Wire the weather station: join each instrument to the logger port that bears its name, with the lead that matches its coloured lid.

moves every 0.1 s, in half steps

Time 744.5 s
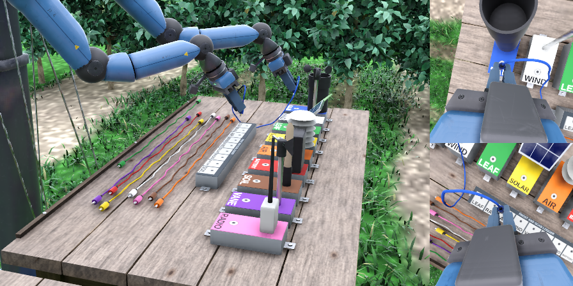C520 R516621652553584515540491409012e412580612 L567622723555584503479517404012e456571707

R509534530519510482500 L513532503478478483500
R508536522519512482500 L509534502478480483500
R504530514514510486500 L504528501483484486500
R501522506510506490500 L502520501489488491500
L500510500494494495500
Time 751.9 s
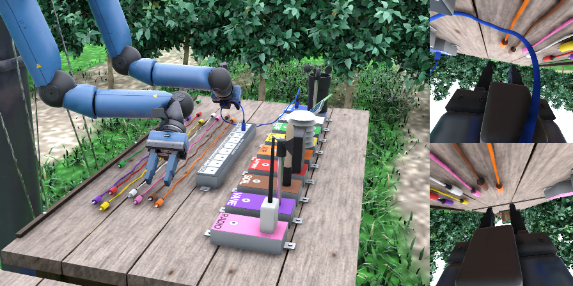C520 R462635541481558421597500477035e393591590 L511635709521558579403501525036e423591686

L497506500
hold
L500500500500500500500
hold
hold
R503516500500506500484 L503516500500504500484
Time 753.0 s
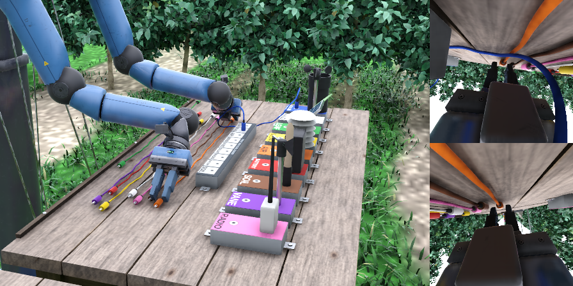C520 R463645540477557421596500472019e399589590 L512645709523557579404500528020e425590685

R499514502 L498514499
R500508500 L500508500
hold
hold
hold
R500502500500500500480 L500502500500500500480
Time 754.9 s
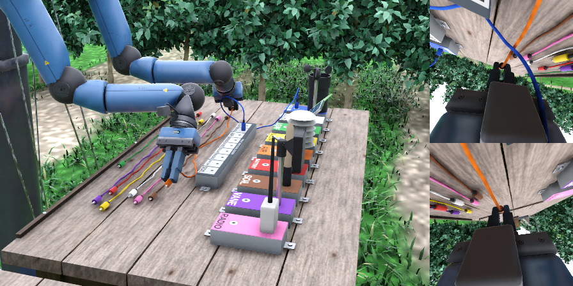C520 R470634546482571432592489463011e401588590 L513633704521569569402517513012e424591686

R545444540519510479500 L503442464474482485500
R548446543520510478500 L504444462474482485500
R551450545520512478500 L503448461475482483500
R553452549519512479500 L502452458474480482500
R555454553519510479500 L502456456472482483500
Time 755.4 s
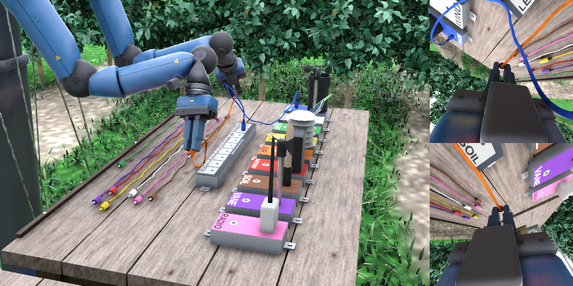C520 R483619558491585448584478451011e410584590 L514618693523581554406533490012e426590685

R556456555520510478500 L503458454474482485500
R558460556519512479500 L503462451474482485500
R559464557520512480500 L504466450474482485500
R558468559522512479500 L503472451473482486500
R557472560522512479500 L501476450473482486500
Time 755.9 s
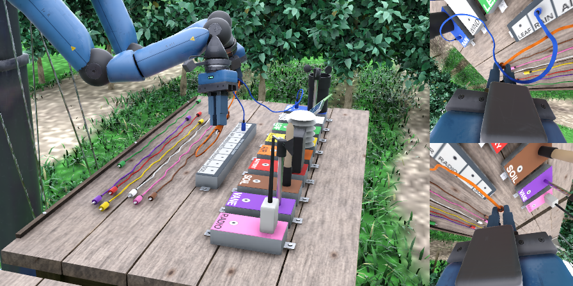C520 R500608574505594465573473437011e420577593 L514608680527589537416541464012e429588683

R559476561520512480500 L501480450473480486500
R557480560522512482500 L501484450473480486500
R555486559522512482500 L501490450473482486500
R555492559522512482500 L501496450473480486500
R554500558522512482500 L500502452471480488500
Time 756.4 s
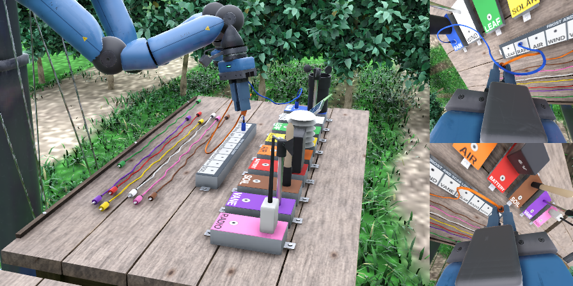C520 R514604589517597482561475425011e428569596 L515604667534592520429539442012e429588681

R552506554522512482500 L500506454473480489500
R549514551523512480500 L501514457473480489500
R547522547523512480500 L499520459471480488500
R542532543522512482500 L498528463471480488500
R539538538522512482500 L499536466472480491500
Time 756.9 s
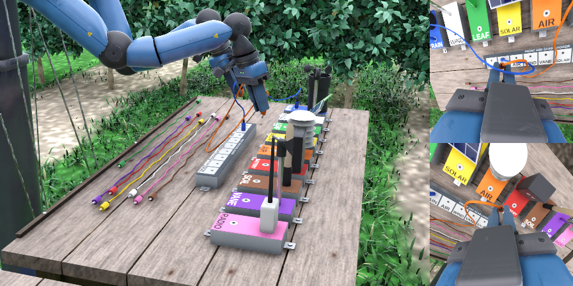C520 R530609605534594501546484413012e431567597 L515609654543590502449526418012e424590682

R532548533522512482500 L499546472472480491500
R527556527522512482500 L499554476473480489500
R521566522522512482500 L498562480471480488500
R516570515520512480500 L498566486473482489500
R508560509517510485500 L499556492478486493500
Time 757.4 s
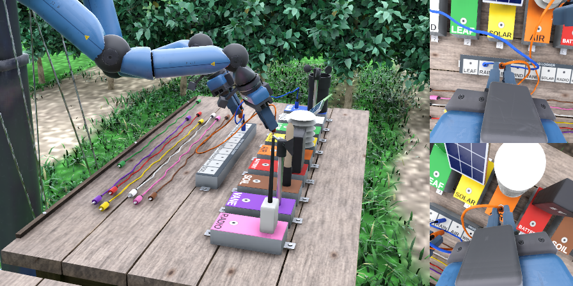C520 R537625613550585515534497406012e428570597 L515625647552584487467506406012e413594687

R502544504510506490500 L498542496487490494500
R500524500505504494500 L498522499492494497500
hold
hold
hold
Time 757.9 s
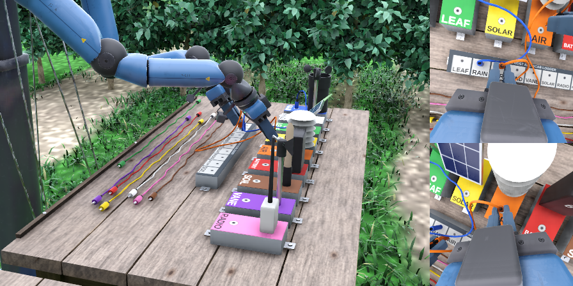C520 R538631613555582517530500405012e426571596 L514631647555582484472500404012e410595688

hold
hold
hold
R499512502 L499512502
R499524502500498500500 L499524502
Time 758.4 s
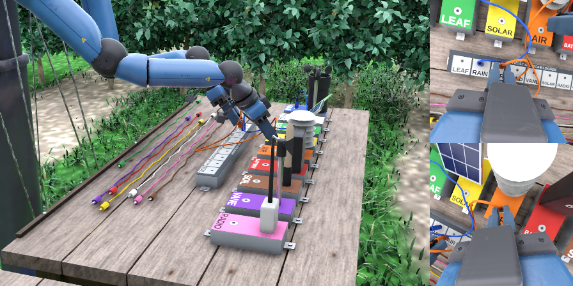C520 R537632613555582517530500405012e426571596 L514632647555582484472500404012e410595688

R500524503 L499524502
R500518500 L500518500
R498520499499500502500 L498520499502500501500
R496524499499500504500 L497526500502502504500
R496530499499500507500 L496532502502502507500
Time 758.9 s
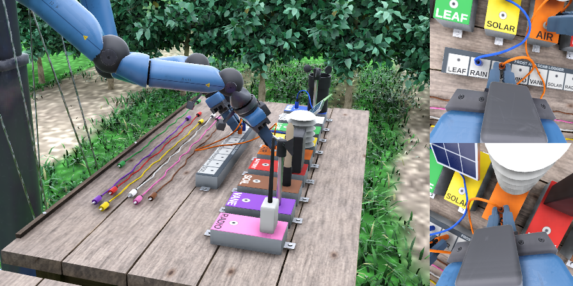C520 R538636614555582518531500405011e429569597 L515636647556582484472501404012e410594688

R494536498498500509500 L496536502503500510500
R494538498 L496538502
R494538498500500510500 L499534502503500510500
hold
R494530498498500509500 L498530503
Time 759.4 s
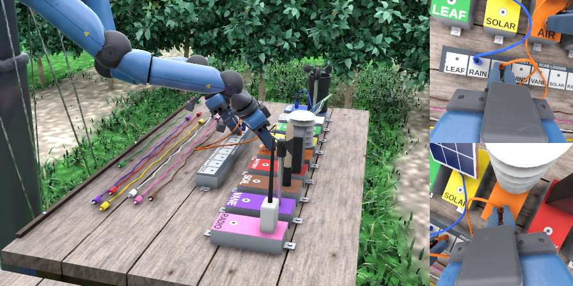C520 R537638614554582518531500405012e431567597 L514638647555582484472501404012e410594688

R497514500499500504500 L499514502501500506500
R500500500500500500500 L502498501500500500500
R500496500 L502496501
hold
L500494500
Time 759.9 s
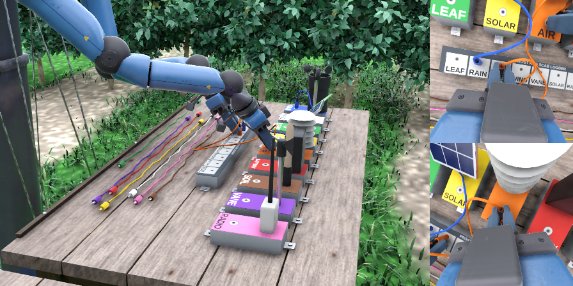C520 R537638614554582518531500405011e428570597 L514638647554582484472500404012e409595688

hold
R500496500500500497512 L500494500500500497512
hold
hold
R500496500500500500500
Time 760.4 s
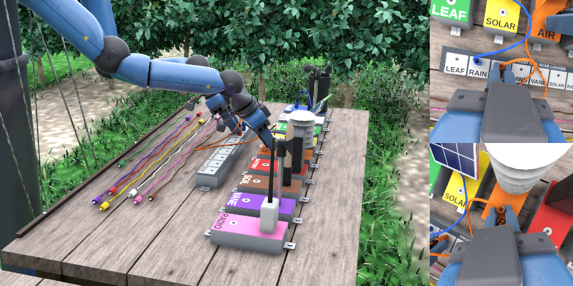C520 R538637614555582518531500405024e428570597 L515637647555582484472500404019e409595688

L497500500
hold
R498498499 L497498500502500501500
R491478495493496505500 L492476504508506503500
R485454490487492510500 L487452507515512507500
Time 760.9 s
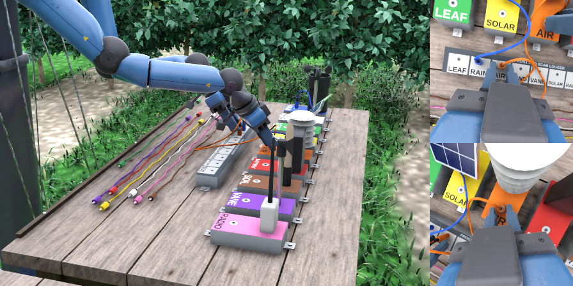C520 R537635613553583517532498405023e427570597 L514635647554583485470503405024e409595688

R474436485482488514500 L480434515521516509500
R462430478478486515500 L477426523527520511500
R455434473476486517500 L481430531530520511500
R452440467475486519512 L484440536530520511512
R448450462474486517500 L488452541531522512500
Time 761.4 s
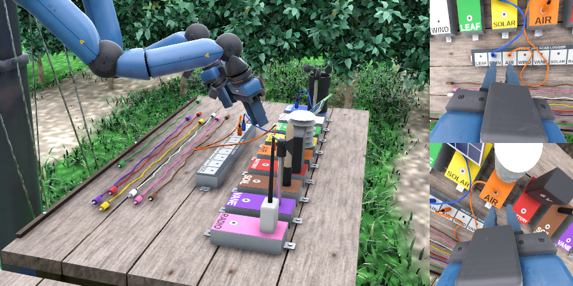C520 R527617606539592504545485412023e425573597 L508617654545589497452521415024e414593686

R445460460474486517500 L490462545530522514500
R441470456474486520500 L493470551529520512500
R439476452474486520500 L495478555530520511500
R438486449475486519500 L495486558531520512500
R438494446475486519500 L497492559530520514500
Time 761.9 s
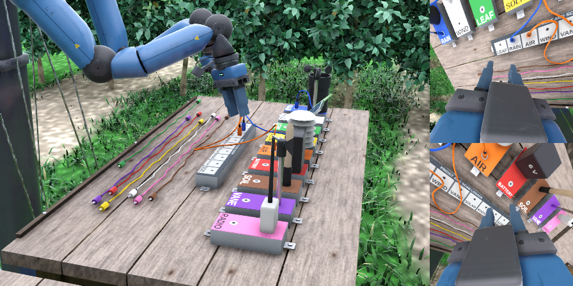C520 R511609594524596486559474424035e420577596 L507609668536592515433537435036e420592685

R439502445475488519500 L500500558529520515500
R439508445475488519500 L501504560529520515500
R439516445474486520500 L500508561529518515500
R439518445474486520500 L500512561529518515500
R439522445477488520500 L501516560528518517500
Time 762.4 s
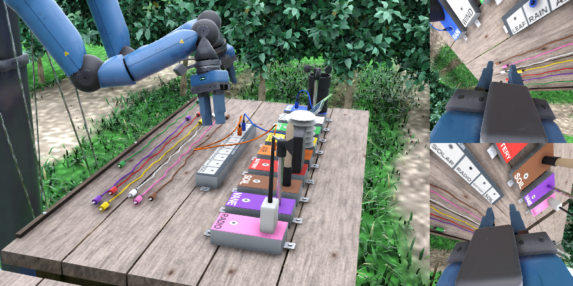C520 R494612579510593465574469440035e412582594 L507611685527590535417540460036e422592686

R441526446477490520500 L500520558529518518500
R442528447477490523500 L501522557529518518500
R443528450477488523500 L500526556528518517500
R443530453479490524500 L501528554526518518500
R443532455479490524500 L500530551528518519500
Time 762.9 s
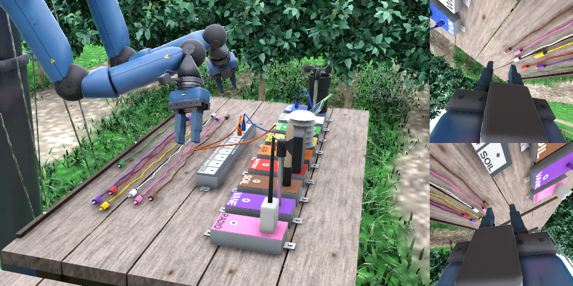C520 R479619566498586448584474453035e402588593 L507617700520583552407533483036e421592688

R448532459479490524500 L501532547528516519500
R450534460480492525500 L500536546528516519500
R452534464480492525500 L499538543529518518500
R456536468480492525500 L500540538526518518500
R460536473480492525500 L500540533526516518500
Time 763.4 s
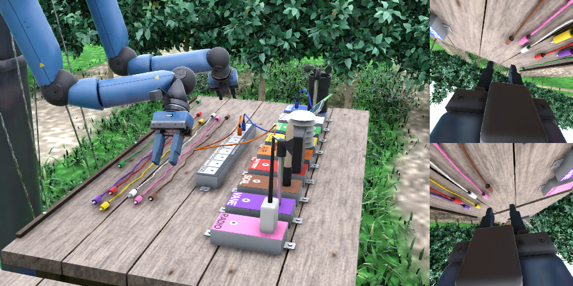C520 R464629554483570431593489466035e394591592 L507628714515568571401514508036e420592689

R465534477480492525500 L498540529526516518500
R474528485484492520500 L498532519522514515500
R485518490490496513500 L499520512513510510500
R492508497495498506500 L499510504506504505500
hold
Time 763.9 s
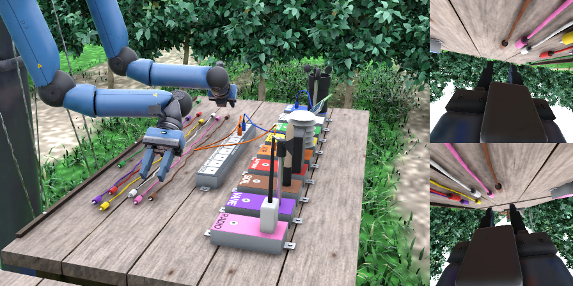C520 R458636550476557421596500471035e392592592 L507636719516557581402499520036e420592689

L500498500
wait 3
L499500502
hold
hold
L500500500
hold
hold
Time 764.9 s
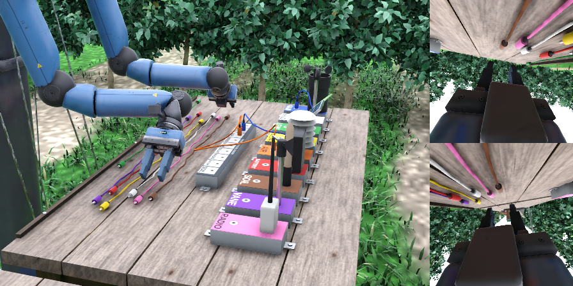C520 R458636550476557421596500471035e392592593 L507636719516557581402500519036e420592689

R502516497500500500484 L503516500500510500484
R504534495 L504534498500518500500
R502538497500498500500 L503538500500514500500
R500534500 L501534498
R500528500 L500528500
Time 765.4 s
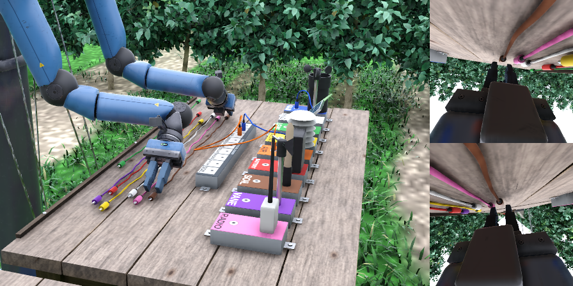C520 R458644549477557421596500472019e394591592 L508644719523557579404500528020e418593689

R502522501 L500522500
R500516500 L500516500
R500510500 L500508500
L500502500
hold
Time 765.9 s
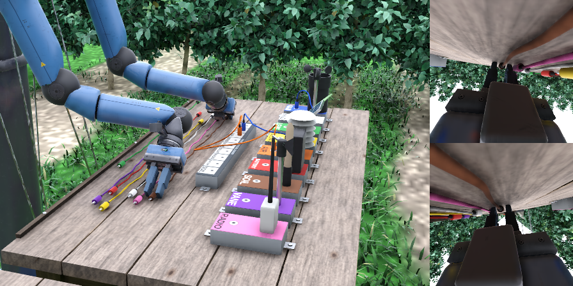C520 R458647549477557421596500472019e395590592 L508647719523557579404500528020e419593689

hold
R500502500503500500480 L500502500500500500480
hold
R500502500500500500500
hold
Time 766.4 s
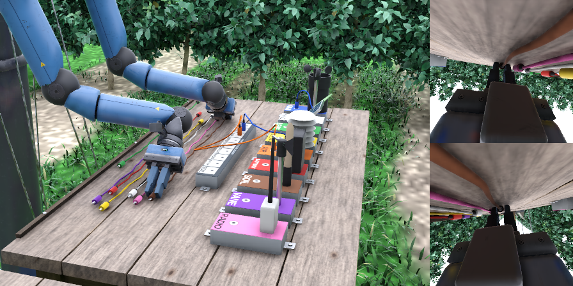C520 R458647549477557421596500472013e395591592 L508647719523557579404500528013e419593689

hold
hold
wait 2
R506482502507502495500 L499482489490498497500
R514462501513506487500 L498462473481494492500
R520444500516508482500 L499444456475492490500
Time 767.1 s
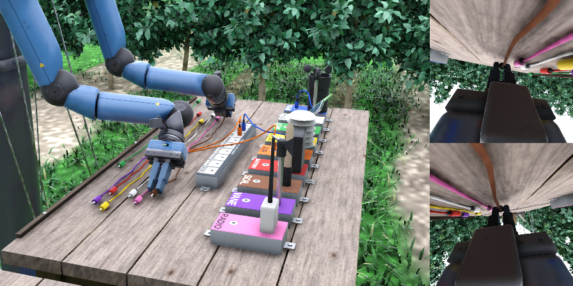C520 R460643550478562425595497470011e394591592 L508643716523562575404505526012e417593690

R526434503520508480500 L496434441470492489500
R533430503523510477500 L494432427467490487500
R539434503521510476500 L494438417467490487500
R543440503520510478500 L496444408469492488500
R546446503520508480500 L497448404469492488500
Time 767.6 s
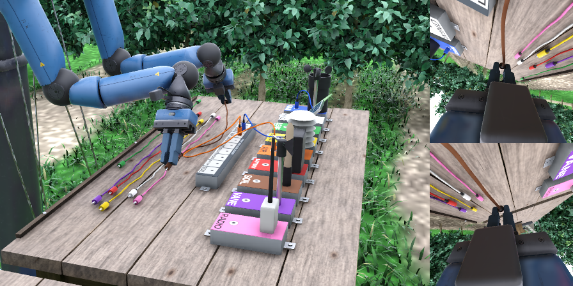C520 R469625550488580441590484460011e398590589 L506626695527579555404523514012e416593687

R548450504520508480500 L495452399469492488500
R546454506520508480500 L493458395469492491500
R546458506520508480500 L492462394469492491500
R548462504520508480500 L492464394471490492500
R548464504519508482500 L493470393472490493500
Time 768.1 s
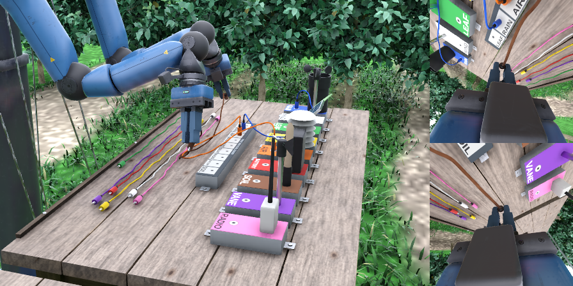C520 R482614552499590457584477450011e408585586 L504615669531588535406533500012e420591681

R546468506521510483500 L494474391472492493500
R548474507521510483500 L491476391472492493500
R546476506521508483500 L490478390471490495500
R545480507521508483500 L488482389472490496500
R547484509521510483500 L485484389471490498500
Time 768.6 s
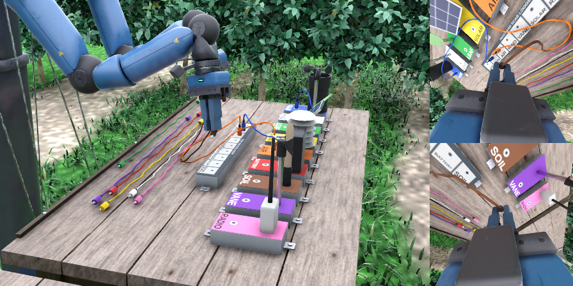C520 R496605554512596477574476437011e416579581 L501608635534593512409536481012e424588672

R547490509522510485500 L485488389471490498500
R548494507522510485500 L488494389470488499500
R548502507525510484500 L487500388469488501500
R545512507526510483500 L485506389469488501500
R545522507528510481500 L486518392469486501500
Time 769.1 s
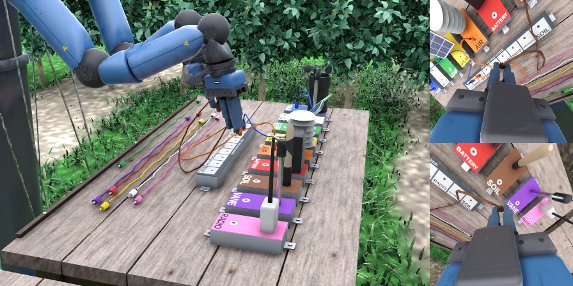C520 R509605556525597497564481425011e421574576 L497607604535593490412528461012e426584663

R545532507528512481500 L486530395468486502500
R541546507528514481500 L487542406465486503500
R535558504530514481500 L490554419465484503500
R526572505530512481500 L494570437465484503500
R519578505528512481500 L494578452466486501500
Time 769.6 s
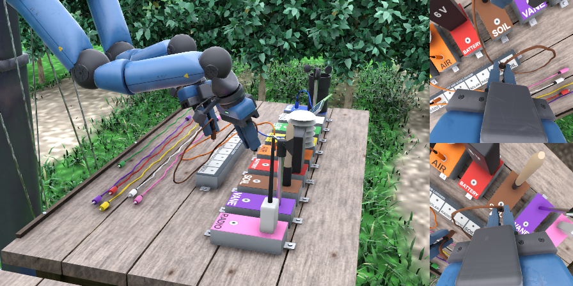C520 R520617557541590517553492415011e420574572 L494618581535588469418512444012e424584660

R510570503521510486500 L494568472473488502500
R502552501513508490500 L497550490482492501500
R499526502507504495500 L500528500
R499508502 L500510503
L500500500500500500500
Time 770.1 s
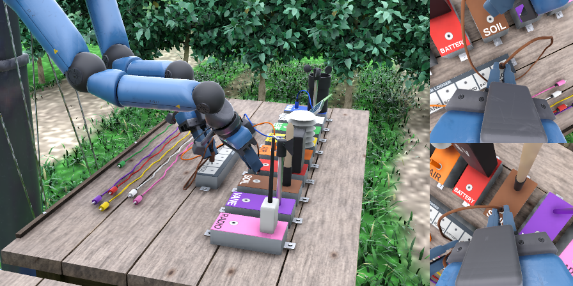C520 R522631558551582527546501411011e418576571 L493631575537582456423500436012e421586663

hold
hold
R499512502 L502510501
R498524503 L502520501498500499500
R499522502 L500520500
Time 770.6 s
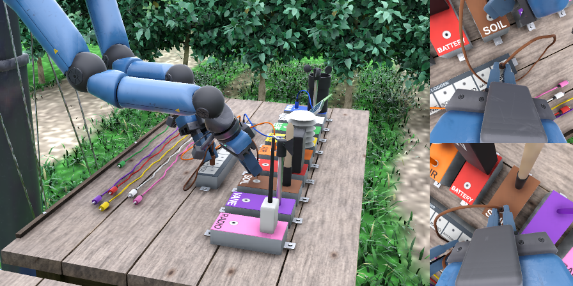C520 R521635558550582527546501411011e418576571 L494634575537582456423500436012e421586663

R499518502 L500518500
R500518500 L499520502502500501500
R497524500499498502500 L498526503503500502500
R497526500500498503500 L498530503505500504500
R496530499502500507500 L496536505507500508500
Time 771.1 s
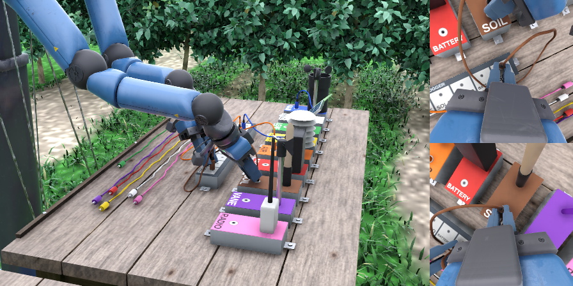C520 R521638558551582527547500412012e419574570 L494637575537581456423501436012e422586663

R496530499501500508500 L498538506
R496528499 L498536506507500508500
hold
R497526500 L499530504
R497512500499500504500 L499514502503500502500
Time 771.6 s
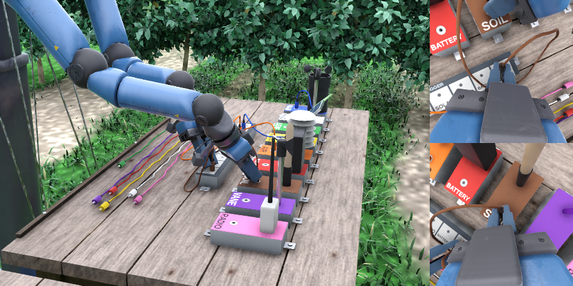C520 R521638558551582527547500412012e420574570 L494638575536582456423500436012e422585662

R500500500500500500500 L500498500500500500500
R500496500 L500494500500500500500
hold
hold
R500496500498500499512 L500494500498500499512
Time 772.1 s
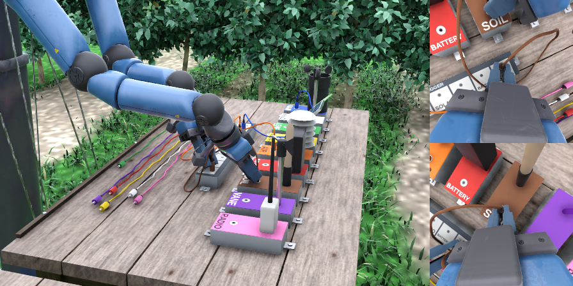C520 R521638558551582527547500412011e418575570 L494638575536582456423500436012e421586663

hold
hold
hold
R497496500 L496498505503500500500
R491476495493498505500 L496476512508504499500
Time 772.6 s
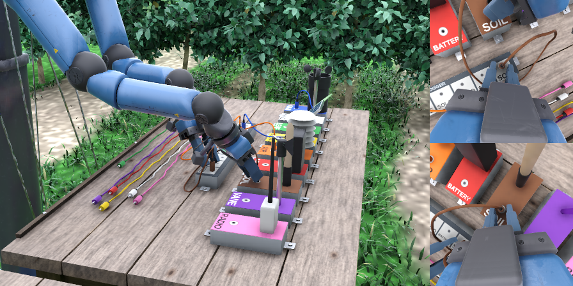C520 R521637558550582526547499412023e418576571 L494636576537582457423501437024e421586663

R483450489485494509500 L493450522517508498500
R471430488479490514500 L491432544525512497500
R457422487472488519500 L489424563531514496500
R449424488470488519500 L490428581535516497500
R446436488470488519512 L494440592535516497512
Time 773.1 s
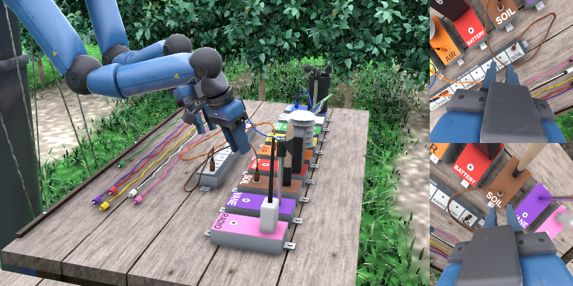C520 R511617554536593509556486418023e416578573 L491617592535590475416519450024e421587664

R444450487471488521500 L498456603535516497500
R441462487471488521500 L502468611537514498500
R439474487471490521500 L505480616537514498500
R439484487471490521500 L507490617534514499500
R440494489472490519500 L508498619533512500500
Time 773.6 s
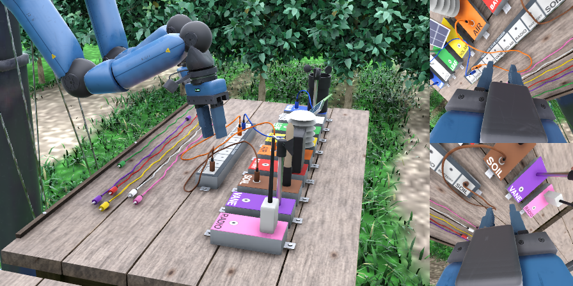C520 R495609550519597486567477430035e412581578 L492611622535594499410533471036e419590671

R443502488474490517500 L508504619533512500500
R443510488475490519500 L508508619532512502500
R443514488477492520500 L508514619533512503500
R446518491477492520500 L508518619535510504500
R446522491477490520500 L508520616533510506500
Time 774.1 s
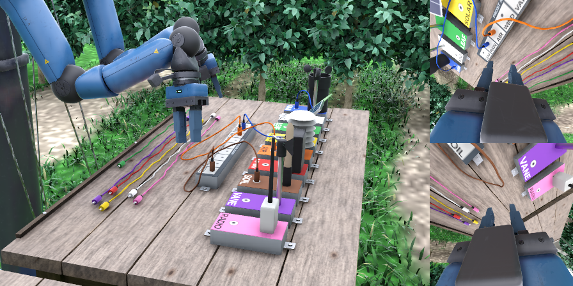C520 R479613547504593465577475442035e405586583 L495614654534591523407537491036e415593681

R445526490477490520500 L508522616534510509500
R445528492475492521500 L507524617535510510500
R445530495477494523500 L505528613535508510500
R445532495479494524500 L505530611537508511500
R448534495477494525500 L506532606537508514500
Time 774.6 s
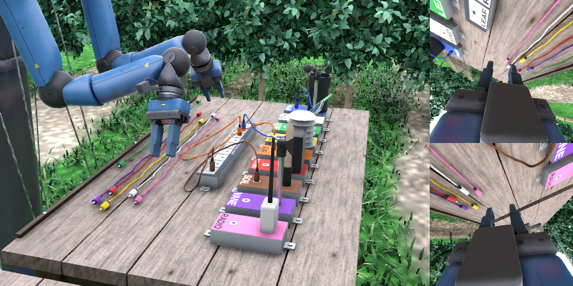C520 R465620545490584447585480452035e394591587 L497620682529584546404528509036e411594687

R452536496479494527500 L505536598537508514500
R455538495480494525500 L505538591536508513500
R458540498480494525500 L503540584536508513500
R461540497479494527500 L502542575536508516500
R467538497480494525500 L502542562534508514500
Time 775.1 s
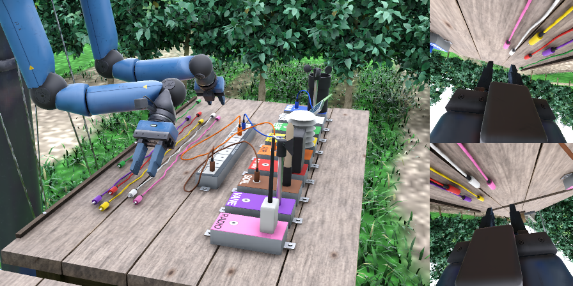C520 R453631545474567430592494460035e388593590 L498631707523567570403509522036e409595690

R476530499485496519500 L501532544527508511500
R486522499490496513500 L499522527518506506500
R493510499495498506500 L500512513510502503500
hold
hold
R500500500
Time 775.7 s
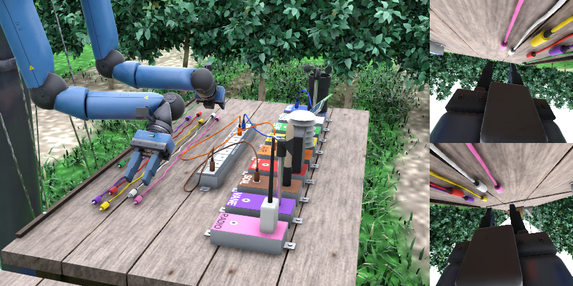C520 R449636544470557424593500463035e387593591 L498636713522557579404500527036e409595690

R500502500500498500484 L500502500500500500484
R503516500500490500500 L503516500500502500500
R504532498500482500500 L504530498
R503536500500486500500 L501534498500502500500
R500534500 L501534498
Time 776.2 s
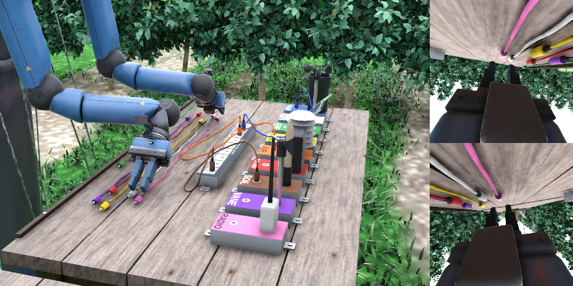C520 R450641544477557421596500472019e385594591 L499641713523557579404500528022e410595690

R500530500 L500530500
R500524500 L500522500
R500514500 L500514500
R500508500 L500508500
L500504500
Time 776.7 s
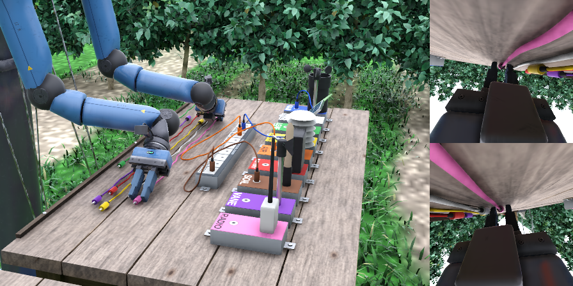C520 R450647544477557421596500472019e386593591 L499647713523557579404500528020e411594690

hold
hold
R500502500500500500480 L500502500499500502480
hold
hold
hold
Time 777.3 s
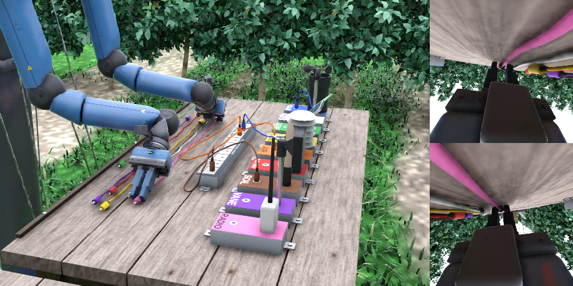C520 R450647544477557421596500472012e386593591 L499647713523557579404500528020e411594690

hold
L500502500500500500500
hold
hold
R505482497506504492500 L499482492490498497500
